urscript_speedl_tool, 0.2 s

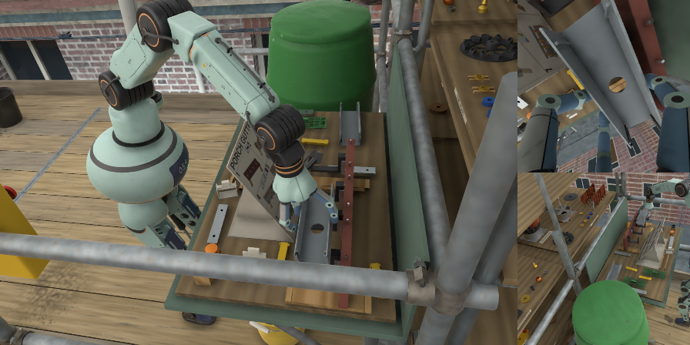R 30 678 615, 14 99 -3, 31 -8 -95, 65, tips 0 -26 145, 60 35 147, -23 14 146. Base. Camera 879, -7 65 76, 99 11 0

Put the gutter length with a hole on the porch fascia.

speedl(in_tool([-0.008, -0.003, 0.017, 0.00, 0.00, 0.00]), a=5)
rq_move(164)
set_thumb([0.000, 0.000, 0.000])
set_index([0.000, 0.000, 0.000])
set_middle([0.000, 0.000, 0.000])
set_base([0.000, 0.000, 0.00])
